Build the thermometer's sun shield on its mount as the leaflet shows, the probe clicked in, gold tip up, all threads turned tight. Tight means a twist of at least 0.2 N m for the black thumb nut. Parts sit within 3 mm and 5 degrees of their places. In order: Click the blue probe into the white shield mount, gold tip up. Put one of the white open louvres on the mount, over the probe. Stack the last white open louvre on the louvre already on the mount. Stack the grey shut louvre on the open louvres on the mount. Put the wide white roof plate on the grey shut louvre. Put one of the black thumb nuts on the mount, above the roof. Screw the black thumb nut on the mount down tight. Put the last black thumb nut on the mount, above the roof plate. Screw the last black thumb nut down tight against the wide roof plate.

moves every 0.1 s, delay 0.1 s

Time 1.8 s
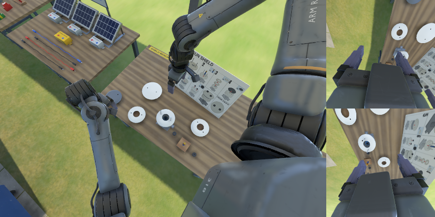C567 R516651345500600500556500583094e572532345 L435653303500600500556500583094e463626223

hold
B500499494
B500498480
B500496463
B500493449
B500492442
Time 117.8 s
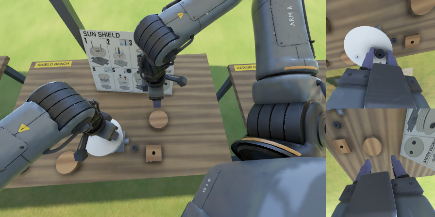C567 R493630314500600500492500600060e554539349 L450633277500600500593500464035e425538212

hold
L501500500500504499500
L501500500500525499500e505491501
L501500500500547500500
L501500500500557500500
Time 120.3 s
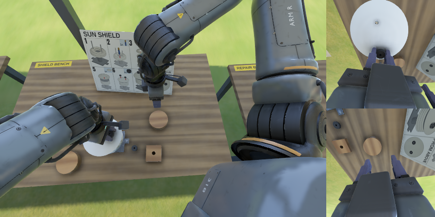C567 R493630314500600500492500600060e554539349 L450633277500600500527500596026e447514216

hold
hold
L500500499500510500500
L500500499500518500500
L499500500500513500500
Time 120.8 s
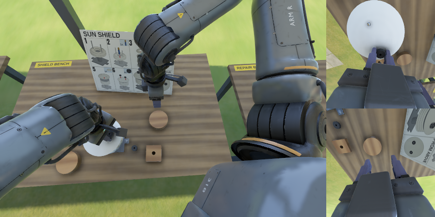C567 R493630314500600500492500600060e554539349 L450633277500600500547500588026e448513216

hold
hold
L500500500500501500521
hold
hold
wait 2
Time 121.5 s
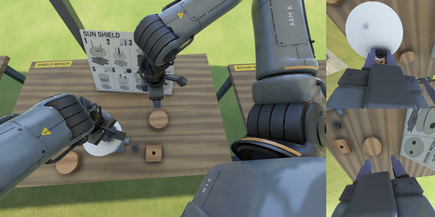C567 R493630314500600500492500600060e554539349 L450633277500600500553499585038e449513216

L500499500
L500498500
L500491500
L500484500
L502480499
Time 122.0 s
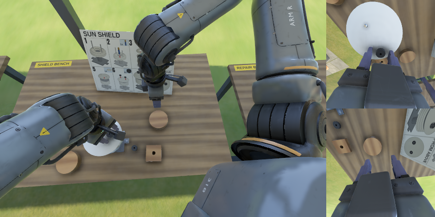C567 R493630314500600500492500600060e554539349 L450631277500600500554499584046e449512216

L506481498500499501500
L515486495500495502500
L524493493501490503500
L529505491502487504500
L531518490503485505500
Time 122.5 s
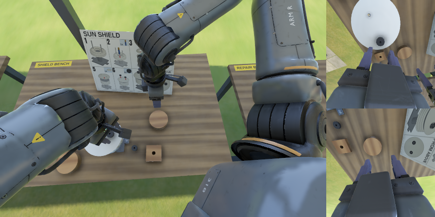C567 R493630314500600500492500600060e554539349 L457623275497600501547500588046e453506211

L527531491503483506500e503515521
L520540492502481507514e497528530
L512545494501481507500e489540534
L506546496501482507500e485550533
L502545497501483507500e486553529
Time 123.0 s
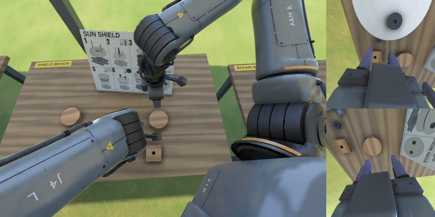C567 R493630314500600500492500600060e554539349 L469641271485599502515500599046e452518224

L499541497501485506500e489550523
L498531498500491504500e490540514
L498521499500496502500e491530507
L498511500e494515502
hold
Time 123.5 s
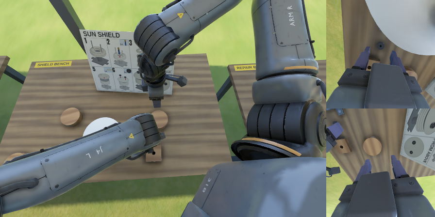C567 R493630314500600500492500600060e554539349 L469660269476597498492500600060e446542235

hold
hold
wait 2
L498506500e494511500
L497512500e488521499
L496515500e488525499
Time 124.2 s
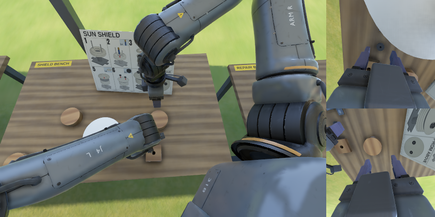C567 R493630314500600500492500600060e554539349 L468662269476597498492500600060e444545235

L495516500e488526498
L496516500e492522499
L497513500e496516500
L498507500
hold
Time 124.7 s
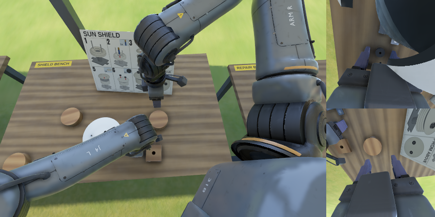C567 R493630314500600500492500600060e554539349 L466670269476597498492500600060e439558234

L500500500
L500500500500500500460
L500500500500500500460
L500500500500500500460
hold
L500500500500500500460
L500500500500500500460
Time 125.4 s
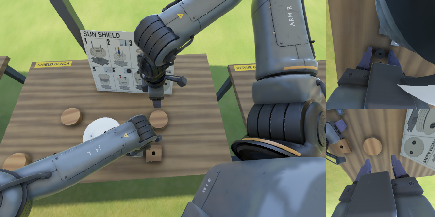C567 R493630314500600500492500600060e554539349 L466671269476597498492500600041e439558234

hold
hold
L500499500
L501492500
L502486500
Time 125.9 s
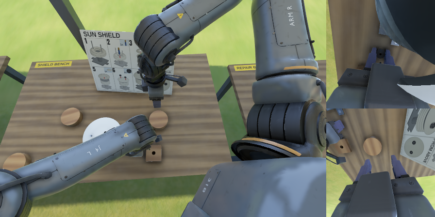C567 R493630314500600500492500600060e554539349 L466671269476597498492500600026e439558234

L502484500
L502485500
L501491500
L500497500
hold
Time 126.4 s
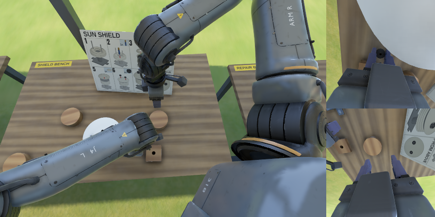C567 R493630314500600500492500600060e554539349 L467664269476597498492500600026e439553233

hold
L503489499
L506477499
L507464498e506470495
L507454498e508458491
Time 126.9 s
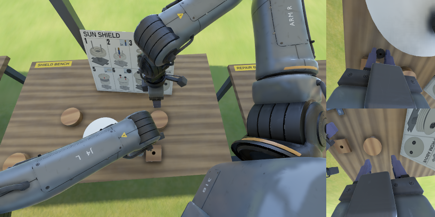C567 R493630314500600500492500600060e554539349 L469656269476597498492500600026e439550232

L504449499e510452486
L499449500499499500500e509453481
L492451501499494500500e505461479
L484455503500488499500e506464478
L477464504500479500500e505473482
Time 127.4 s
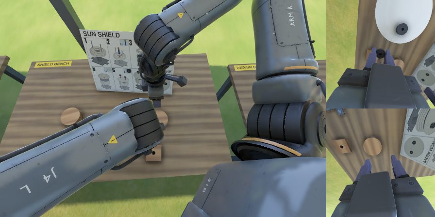C567 R493630314500600500492500600060e554539349 L468628269476597497486500599026e443526224

L472474505500471500500e506481488
L468483506500467500500e502491493
L464489507500466500500e500497497
L462496507500465500500e500502501
L462501508500467501500
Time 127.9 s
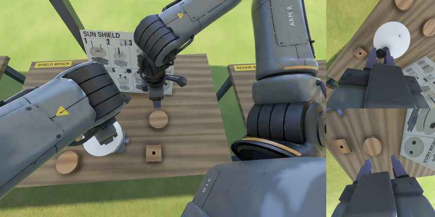C567 R493630314500600500492500600060e554539349 L450617272483597484433500574026e445517217

L463507508500473501500
L464512507500479501500
L472515506500488500500
L482515504
L492510502
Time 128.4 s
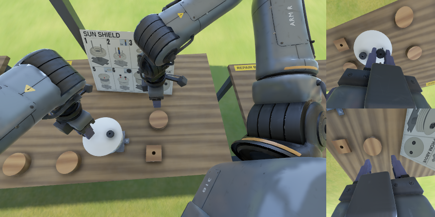C567 R493630314500600500492500600060e554539349 L432622275490597478409501542026e441524221

hold
hold
hold
hold
L500505500
L499511500
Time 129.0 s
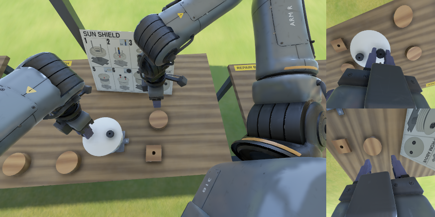C567 R493630314500600500492500600060e554539349 L431624276490597478410500543026e441526222

L500513500
L500512500
L500511500
L500508500500501500500
L500504500500506500500
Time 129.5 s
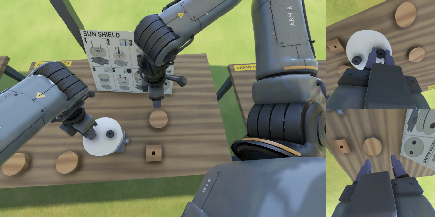C567 R493630314500600500492500600060e554539349 L431631276490597478410501543026e439530223

L500501500501511501500
L499501500501518500500
L499501500500525500500
L499501500500528500500
L499501500500528500500
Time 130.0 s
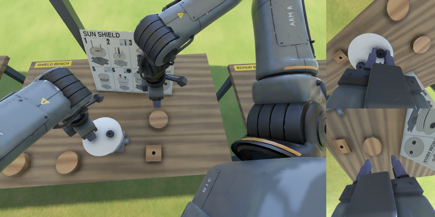C567 R493630314500600500492500600060e554539349 L431631276483597483428500570026e440527222

L499501500500529500500
L499501500500529500500
L499501500500528500500
L499501500500526500500
L499501500500520500500
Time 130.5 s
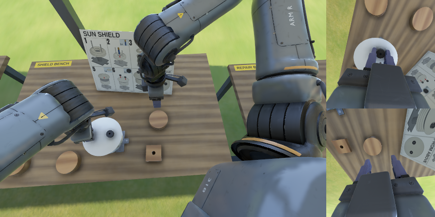C567 R493630314500600500492500600060e554539349 L431631276477597494474500597026e441521218

L499501500500514500500
L499501500500507500500
Le502497500
hold
hold
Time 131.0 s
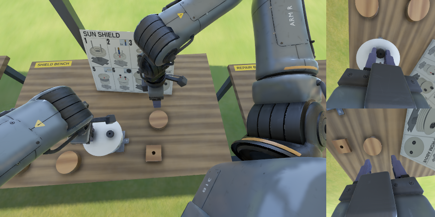C567 R493630314500600500492500600060e554539349 L431631276476597498492500600026e442519216

L499501500500500500511
hold
hold
hold
L500500500500497500500
L500500500501477499500
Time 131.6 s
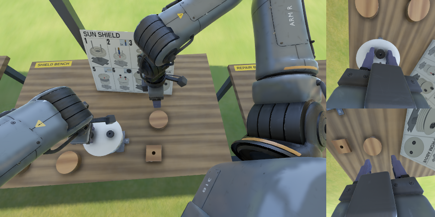C567 R493630314500600500492500600060e554539349 L431632276476597498492500600037e442519216

L500500500501456498500
L500500500501448498500
L500500500502447498500
L501500500502446498500
L500500500502446498500
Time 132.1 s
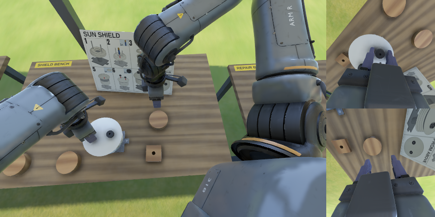C567 R493630314500600500492500600060e554539349 L431632276486598485425500566037e438527219

L500501500503446499500
L500501500503446500500
L500500500503447501500e485510488
L500500500502447501500e486505485
L500500500502446501500
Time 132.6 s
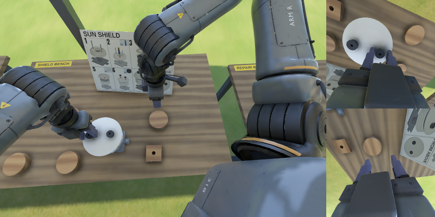C567 R493630314500600500492500600060e554539349 L431632276504599486405500469037e428536215

L500501500502446502500e484508482
L500501500502446503500e488504483
L500500500501446503500
L500500500500446503500e491506489
L500500500500446503500e495501492
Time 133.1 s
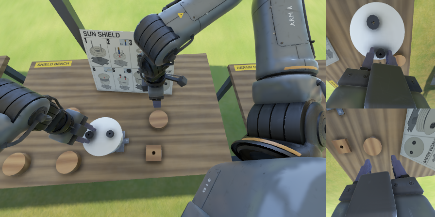C567 R493630314500600500492500600060e554539349 L431632276509600498479500402037e420540206

L500500500500446503500
L501501500499446502500e499500498
L500501500498446502500e503495503
L500500501498446502500e505494505
L501500501497446501500e506494506
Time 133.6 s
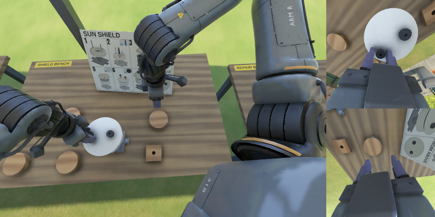C567 R493630314500600500492500600060e554539349 L431632276502600503574500433037e419541204

L500500500497450501463e505496506
L500500500498469501500
hold
L500500500500498500500
hold
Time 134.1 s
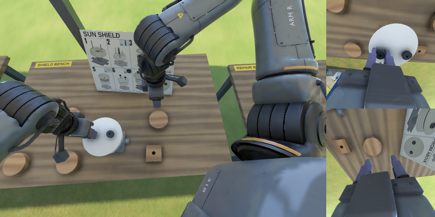C567 R493630314500600500492500600060e554539349 L431632276500600500600500496026e421540207

hold
L499500499500505500500
L499500499500525500500
L499500499500547500500e506488501
L499500500500556500500
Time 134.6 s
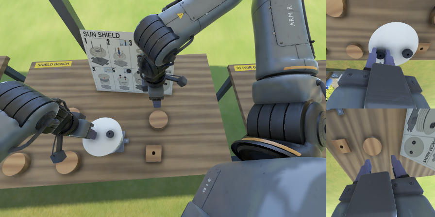C567 R493630314500600500492500600060e554539349 L431632276500600500598500480025e421539206

L499500500500558500500e508485501
L499500500500559500500
L498500500500559500500
L498500500500559500500e511484503
L498500500500559500500
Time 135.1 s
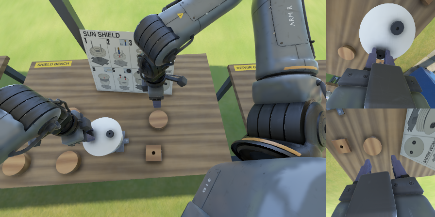C567 R493630314500600500492500600060e554539349 L431632276500600500527500404025e425531207

L498500501500559500500
L498500501500558500500e515485505
L498500501500559500500
L498500501500559501500
L498500502500559501500e508493504
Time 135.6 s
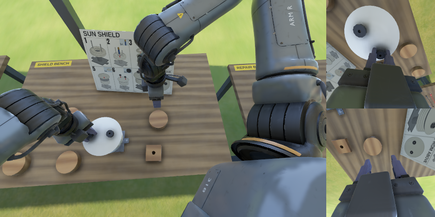C567 R493630314500600500492500600060e554539349 L431632275501600500425500434025e433522209

L498500502500558500500e501500501
L499500502501558500500e500500500
L499500502501559500500e502498501
L499500502501559500500e500500501
L500500502501559500500e499501499
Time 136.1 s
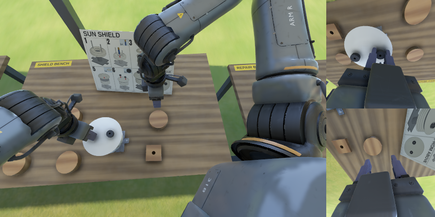C567 R493630314500600500492500600060e554539349 L431632275500600499408501539025e435521210

L500500502501559500500e501500500
L500500502500559500500e501499500
L500500501500559500500
L500500501500554499500
L500500501500533500500
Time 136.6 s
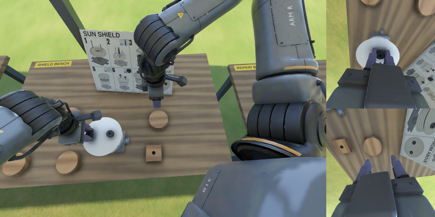C567 R493630314500600500492500600060e554539349 L431632276500600500495500600025e436520211

L500500500500511500500
hold
hold
L500499500500500500512
hold
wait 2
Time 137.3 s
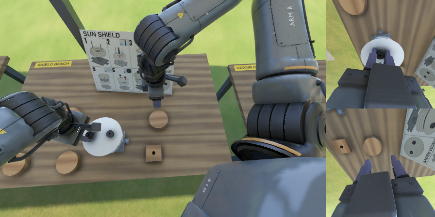C567 R493630314500600500492500600060e554539349 L431632276500600500525500597025e438518212

L500500500
hold
L500500500500496500500
L501500500500475500500e486511495
L501500500500453500500
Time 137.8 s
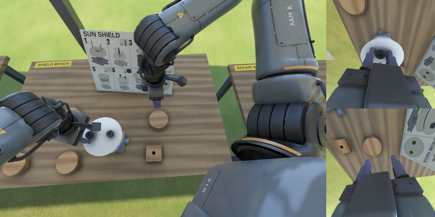C567 R493630314500600500492500600060e554539349 L431632276500600500522500598037e438518212

L499500500500444500500
L499500500500443500500
L500501500500442500500
L500500500500442500500
L500500500500443500500
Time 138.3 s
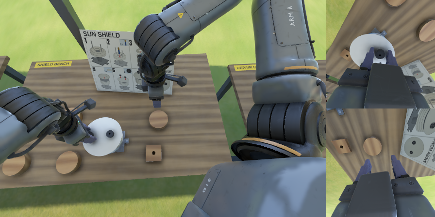C567 R493630314500600500492500600060e554539349 L431632276500600500428500570037e429527208

L500500500500442500500
L500500500500442500500
L500500501500443501500
L500500500500442501500e496508500
L501501500500442500500
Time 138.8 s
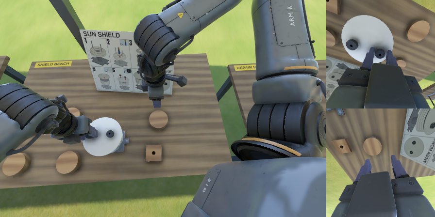C567 R493630314500600500492500600060e554539349 L431632276500600500406500466037e423536206

L500500500500442500500e495510500
L500500500500442500500e497507500
L500500500500442500500e501499500
L500501500500443500500e500500500
L500500500500442500500e500500500
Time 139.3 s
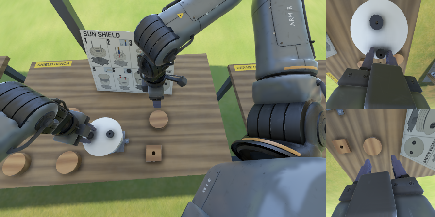C567 R493630314500600500492500600060e554539349 L431632276500600500489500401037e421539206

L500500500500442500500e499502500
L500500500500442500500e500500500
L500500500500442500500e500500500
L500500500500442500500e501498500
L500500500500446500463
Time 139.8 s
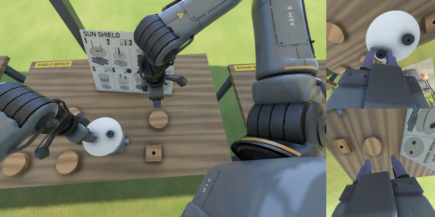C567 R493630314500600500492500600060e554539349 L431632276500600500585500447037e421539206

L500500500500467500500e498503499
L500500500
L500499500500499500500
L499500500
hold
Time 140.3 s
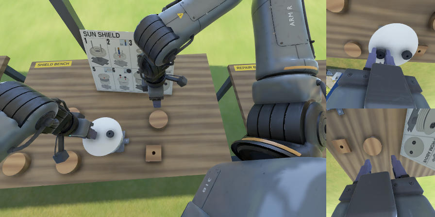C567 R493630314500600500492500600060e554539349 L431632276500600500600500496026e421540206

L499500500500504500500
L499500500500525500500
L499500500500547500500
L499500500500556500500e508485502
L499500500500558500500
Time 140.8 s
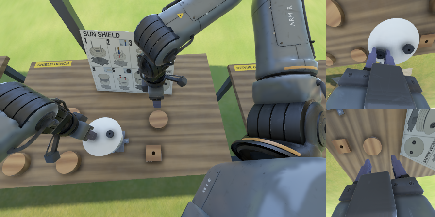C567 R493630314500600500492500600060e554539349 L431632276500600500592500460026e421538206

L499500500500559500500
L499500500500559500500e510485503
L499500500500558500500
L499500500500558500500
L499500501500559500500e513484504
